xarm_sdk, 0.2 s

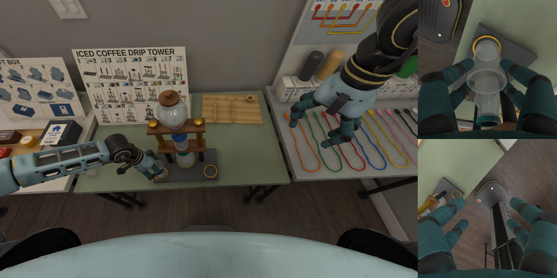R 343 -239 1190, 0 0 -100, -69 -72 0, 62, tips 19 -39 131, 19 39 131, -19 39 131, -19 -38 131. L 385 224 850, 12 -21 -97, 87 50 0, 35, tips 19 25 130, 19 -26 131, -19 -28 131, -19 28 131. Base. Head 0 58. Camera 122 0 1495, 53 0 -85, 0 -100 0
right.set_servo_cartesian([342.6, -238.7, 1190.0, -179.9, 0.2, -43.8])
right.set_gripper_position(468)
right.move_thumb(18.9, -38.7, 130.8)
right.move_index(18.6, 39.0, 131.0)
right.move_middle(-18.6, 38.9, 131.1)
right.move_ring(-18.6, -38.3, 130.9)
left.set_servo_cartesian([384.6, 223.7, 850.1, -180.0, 14.2, 120.1])
left.set_gripper_position(264)
left.move_thumb(18.5, 24.7, 130.5)
left.move_index(18.6, -26.1, 130.7)
left.move_middle(-18.6, -28.2, 131.0)
left.move_ring(-18.6, 27.7, 131.0)
base.move(0.0, 0.0, 0.0)
head.move(0.1, 58.0)

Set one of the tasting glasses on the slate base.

right.set_servo_cartesian([342.6, -238.6, 1190.0, -179.9, 0.2, -43.8])
right.set_gripper_position(466)
right.move_thumb(18.9, -38.6, 130.8)
right.move_index(18.6, 38.9, 131.0)
right.move_middle(-18.6, 38.6, 131.1)
right.move_ring(-18.6, -38.6, 130.9)
left.set_servo_cartesian([383.5, 223.8, 844.1, -180.0, 13.8, 120.0])
left.set_gripper_position(150)
left.move_thumb(18.8, 12.7, 127.3)
left.move_index(20.6, -7.1, 124.7)
left.move_middle(-16.6, -7.2, 125.0)
left.move_ring(-16.6, 7.7, 125.0)
base.move(0.2, 0.0, 0.0)
head.move(-0.1, 57.9)
